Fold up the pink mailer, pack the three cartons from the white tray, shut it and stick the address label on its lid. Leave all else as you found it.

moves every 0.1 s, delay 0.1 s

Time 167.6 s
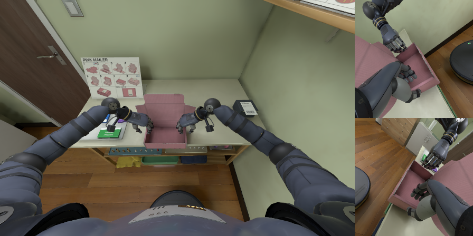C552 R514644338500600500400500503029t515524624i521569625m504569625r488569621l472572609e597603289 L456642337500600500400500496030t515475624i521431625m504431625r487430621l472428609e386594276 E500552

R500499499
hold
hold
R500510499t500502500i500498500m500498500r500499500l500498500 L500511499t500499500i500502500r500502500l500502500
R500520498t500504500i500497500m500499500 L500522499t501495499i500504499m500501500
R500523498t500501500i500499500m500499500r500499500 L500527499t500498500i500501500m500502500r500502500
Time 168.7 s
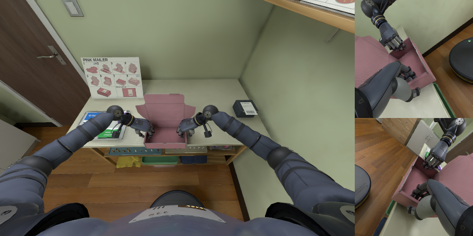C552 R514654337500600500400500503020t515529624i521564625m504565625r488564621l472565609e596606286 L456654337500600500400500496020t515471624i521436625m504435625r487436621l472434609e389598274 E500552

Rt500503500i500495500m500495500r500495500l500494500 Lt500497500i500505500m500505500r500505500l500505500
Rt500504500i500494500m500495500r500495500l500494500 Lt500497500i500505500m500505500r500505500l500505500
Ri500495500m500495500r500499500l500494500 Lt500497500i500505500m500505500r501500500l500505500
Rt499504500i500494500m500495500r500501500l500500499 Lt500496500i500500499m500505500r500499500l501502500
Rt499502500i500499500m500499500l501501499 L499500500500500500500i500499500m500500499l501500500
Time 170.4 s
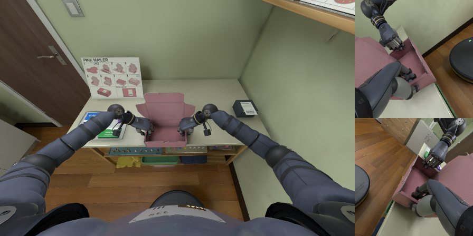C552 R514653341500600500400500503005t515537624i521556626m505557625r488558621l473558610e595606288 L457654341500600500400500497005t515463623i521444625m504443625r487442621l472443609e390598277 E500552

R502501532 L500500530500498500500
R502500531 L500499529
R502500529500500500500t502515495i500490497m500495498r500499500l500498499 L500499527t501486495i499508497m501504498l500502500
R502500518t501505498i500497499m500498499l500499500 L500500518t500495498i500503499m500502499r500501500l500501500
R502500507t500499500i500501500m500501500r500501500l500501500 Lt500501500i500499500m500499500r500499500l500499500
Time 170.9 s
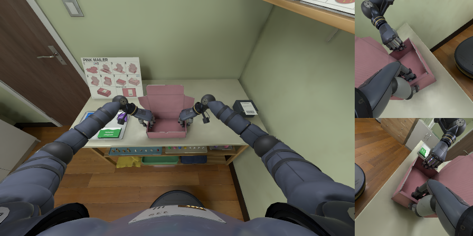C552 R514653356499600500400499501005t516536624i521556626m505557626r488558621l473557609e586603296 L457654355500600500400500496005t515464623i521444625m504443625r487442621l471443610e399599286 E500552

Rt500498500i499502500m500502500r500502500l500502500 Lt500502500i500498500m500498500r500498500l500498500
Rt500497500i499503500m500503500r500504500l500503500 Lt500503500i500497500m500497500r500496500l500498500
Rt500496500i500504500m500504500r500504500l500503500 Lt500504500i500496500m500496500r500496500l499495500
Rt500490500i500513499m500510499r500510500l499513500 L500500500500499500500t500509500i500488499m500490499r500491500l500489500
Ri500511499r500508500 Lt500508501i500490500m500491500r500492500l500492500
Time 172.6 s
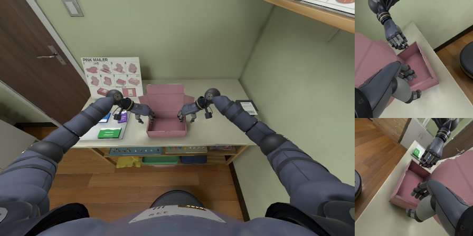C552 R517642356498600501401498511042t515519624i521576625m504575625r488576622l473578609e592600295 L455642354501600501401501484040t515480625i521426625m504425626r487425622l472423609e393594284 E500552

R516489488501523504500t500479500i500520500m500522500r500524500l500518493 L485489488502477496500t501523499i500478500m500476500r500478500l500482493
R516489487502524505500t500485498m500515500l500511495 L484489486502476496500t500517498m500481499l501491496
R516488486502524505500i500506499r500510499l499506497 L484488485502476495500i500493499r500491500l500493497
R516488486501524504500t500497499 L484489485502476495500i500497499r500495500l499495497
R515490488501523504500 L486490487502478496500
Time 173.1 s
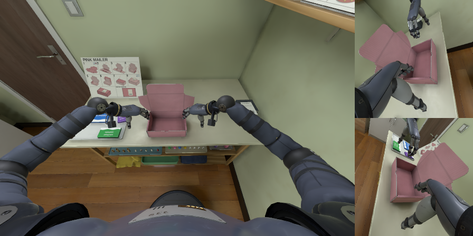C552 R525634349492599506415490551096t515489623i521603625m504606625r488606622l472604602e607601282 L448634348507600507417510445096t515512623i521396625m504394625r487396622l473399604e379589267 E500552

R510494493501514503500 L492494492501486498500
R503498498500505501500 L497498498500495499500
R500501501
hold
hold
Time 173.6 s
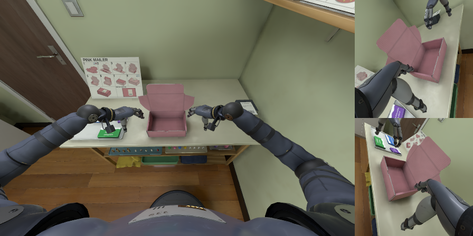C552 R529631346489599510429486569096t515488623i521606624m504606625r488606622l472605602e612602275 L444631344510599510432514428096t515512623i521398625m504394625r487393622l473399604e374585259 E500552

hold
L501499499
R501500499 L501499499
hold
R500500500
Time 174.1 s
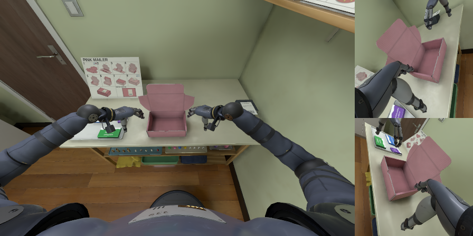C552 R529631346489599509429486569096t515488623i521606624m504606625r488606622l472605602e612602275 L444631344510599510431514429096t515512623i521398625m504394625r487393622l473399604e374585259 E500552

hold
hold
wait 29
B502500500
B511500502
B525500505
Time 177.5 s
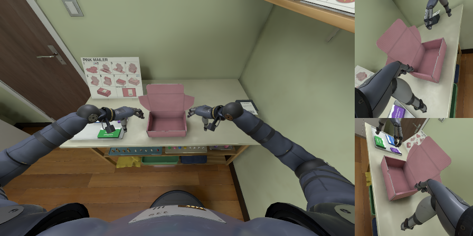C552 R529631346489599509429486569096t515488623i521606624m504606625r488606622l472605602e612602275 L444631344509599510431514429096t515512623i521398625m504394625r487393622l473399604e374585260 E500552

B534500508
B533500508
B521500505
hold
hold
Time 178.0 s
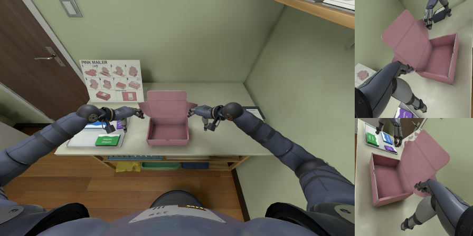C552 R529632345489599508429487569096t515488623i521606624m504606625r488606622l472605602e612602272 L444632343510599509431513428096t515512623i521398625m504394625r487393622l473399604e374585256 E500552

hold
hold
hold
hold
hold
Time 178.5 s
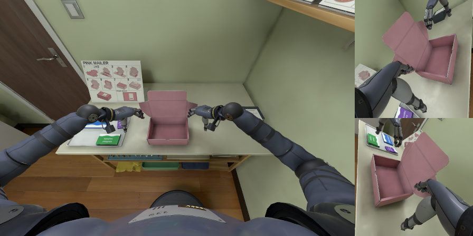C552 R529631346489599509429486569096t515488623i521606624m504606625r488606622l472605602e612602275 L444631344509599510431514429096t515512623i521398625m504394625r487393622l473399604e374585259 E500552

hold
hold
hold
hold
hold
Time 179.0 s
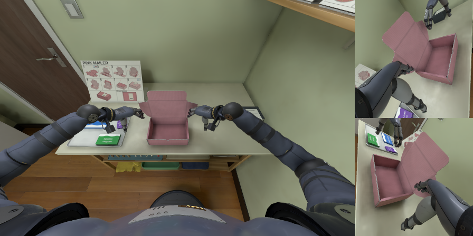C552 R529631346489599509429486569096t515488623i521606624m504606625r488606622l472605602e612602275 L444631344509599510431514429096t515512623i521398625m504394625r487393622l473399604e374585259 E500552

hold
hold
hold
hold
hold
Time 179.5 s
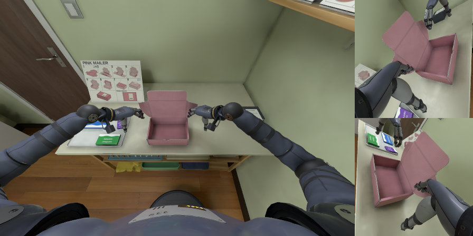C552 R529631346489599509429486569096t515488623i521606624m504606625r488606622l472605602e612602275 L444631344509599510431514429096t515512623i521398625m504394625r487393622l473399604e374585259 E500552

hold
hold
hold
hold
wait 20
L481504506499495500500t500499500i500498499m500501500r500502500l499498499
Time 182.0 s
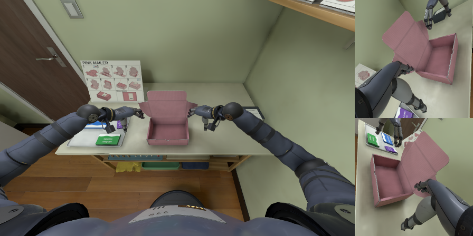C552 R529631346489599509429486569096t515488623i521606624m504606625r488606622l472605602e612602275 L444631344509599510431514429096t515512623i521398625m504394625r487393622l473399604e374585259 E500552

L462508512498489501500m500502500
L455509514498487501500
L455510514498488501500
L456510514498488501500
L456509514498487501500
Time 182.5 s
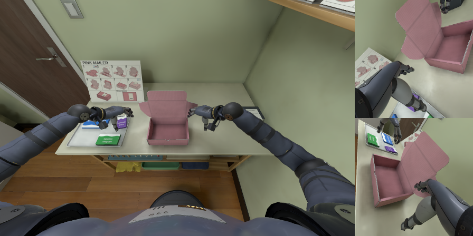C552 R529631346489599509429486569096t515488623i521606624m504606625r488606622l472605602e612602275 L426635350507599508445511417096t515511623i521400626m504395625r487395622l472398604e372582256 E500552

L456509514498487501500
L455509514498487501500
L455509514498487501500
L456509514498488502500
L457510514498488502500
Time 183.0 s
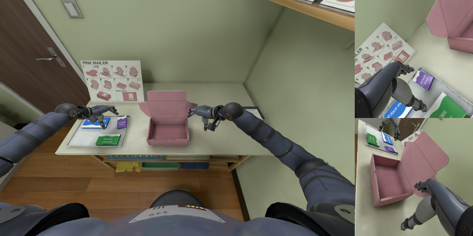C552 R529631346489599509429486569096t515488623i521606624m504606625r488606622l472605602e612602275 L401641357504600505467506406096t515511623i521400626m504395625r487395622l472398604e371581256 E500552

L456510513498487501500
L455509513498487501500
L456509514498488502500
L456509514498488502500
L459509513498488501500
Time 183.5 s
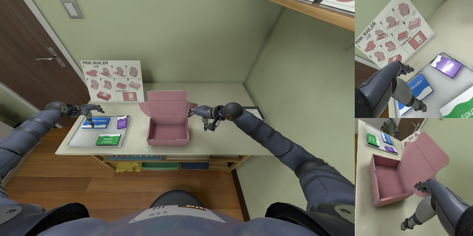C552 R529631346489599509429486569096t515488623i521606624m504606625r488606622l472605602e612602275 L377646365501600501489502401096t515511623i521400626m504395625r487395622l472398604e374585262 E500552

L475505508499492501500
hold
L500500500
hold
L500500500
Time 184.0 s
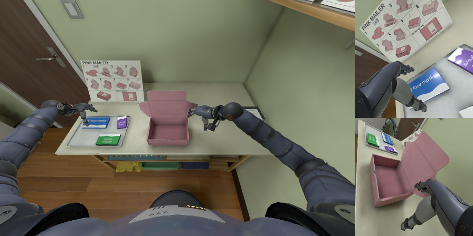C552 R529631346489599509429486569096t515488623i521606624m504606625r488606622l472605602e612602275 L365648368500600500501500400096t515511623i521400626m504395625r487395622l472398604e377586267 E500552

hold
hold
hold
hold
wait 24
L500516499
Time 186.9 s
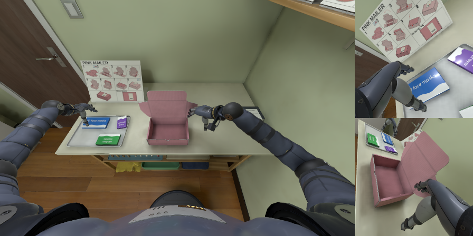C552 R529631346489599509429486569096t515488623i521606624m504606625r488606622l472605602e612602275 L365648368500600500501500400096t515511623i521399626m504395625r487395622l472398604e377586267 E500552

L500530498500501500500
L501530498
L500520499
L500511495
L500503490
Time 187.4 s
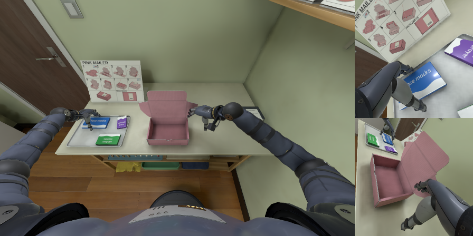C552 R529631346489599509429486569096t515488623i521606624m504606625r488606622l472605602e612602275 L365660367500600499500499400096t515511623i521399626m504395625r487395622l472398604e381591269 E500552

L500499487e490493487
L500500488
L500505497
L501510505
L501508506
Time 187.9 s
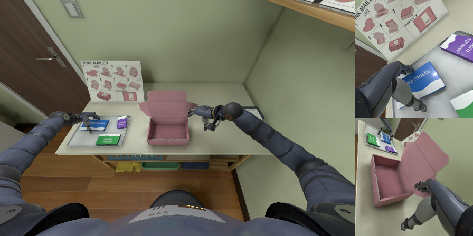C552 R529631346489599509429486569096t515488623i521606624m504606625r488606622l472605602e612602275 L365662363500600500500500400096t515511623i521399626m504395625r487395622l472398604e378590265 E500552

hold
L500500500
Lt500491501i500501499m500505500r500503500l500504502
Lt500483501i500509499m500513500r500511500l500510505
Lt500485501i500507499m500513500r500511500l500510505
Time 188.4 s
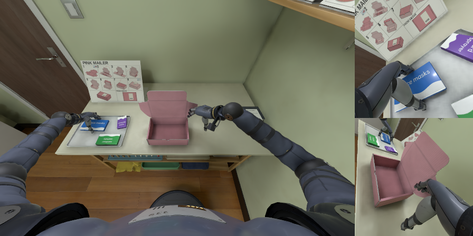C552 R529631346489599509429486569096t515488623i521606624m504606625r488606622l472605602e612602275 L365663364500600500500500400091t515506624i521402626m504399625r488398622l472402605e380591267 E500552

Lt500498500i500503499m500507500r500505499l500501501
Lt500489501i500499501m500500501r500500499l500497499
Lt500476501i500505503m500503501r500502500
Lt500467499i500511503m500506501r500505501
Lt500471499i500515503m501509500
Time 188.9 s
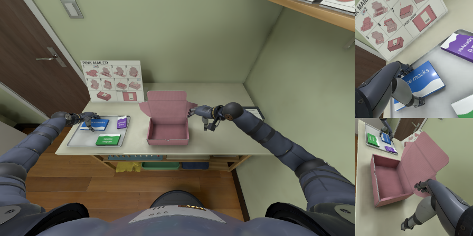C552 R529631346489599509429486569096t515488623i521606624m504606625r488606622l472605602e612602275 L365663364500600500500500400080t516497625i521402626m504403625r487402621l472405607e380591267 E500552

Lt500472498i500517502m501511500
Ll500501500
L500498500m500509499r501505501
L500486500i499514501
L500474500
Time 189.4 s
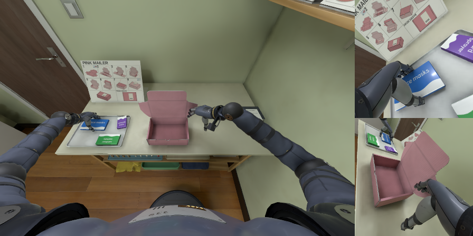C552 R529631346489599509429486569096t515488623i521606624m504606625r488606622l472605602e612602275 L365662364500600499500499400078t516498625i521405627m504404625r488404622l473406607e380591266 E500552

L500480500
L500492499
Lt499471498m501509500r500504500
hold
hold
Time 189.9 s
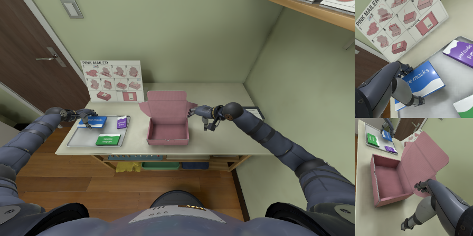C552 R529631346489599509429486569096t515488623i521606624m504606625r488606622l472605602e612602275 L365656364500600500500500400078t516497625i521404626m504404625r487403622l472406607e377588265 E500552

hold
L500500501
hold
hold
hold
hold
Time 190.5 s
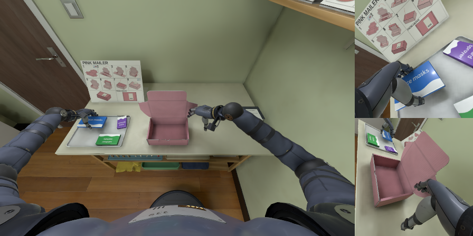C552 R529631346489599509429486569096t515488623i521606624m504606625r488606622l472605602e612602275 L365656365500600500500500400078t515497625i521404626m504404625r487403622l472406607e377588265 E500552

hold
Lt498472498i500514502r501505501
hold
hold
L500499500
hold
hold
hold
Lt501472498
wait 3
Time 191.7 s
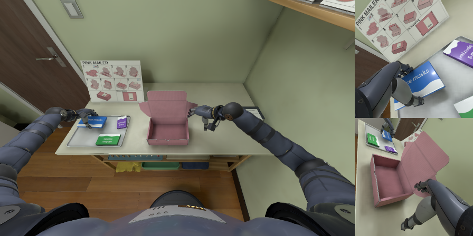C552 R529631346489599509429486569096t515488623i521606624m504606625r488606622l472605602e612602275 L365656365500600500500500400078t515497625i521404627m504404625r488403622l472406607e377588265 E500552

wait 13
Lt502472498r500505501
hold
hold
hold
hold
hold
hold
hold
hold
Lt499472498r500504500
hold
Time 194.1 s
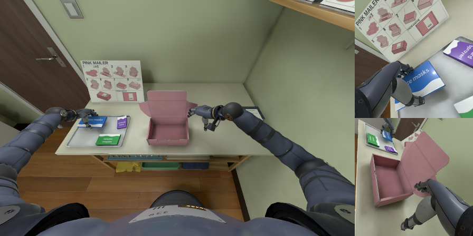C552 R529631346489599509429486569096t515488623i521606624m504606625r488606622l472605602e612602275 L365656365500600500500500400078t516497625i521404627m504404625r488403622l472406607e377588265 E500552

hold
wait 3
Lt499472498r501505501
hold
hold
hold
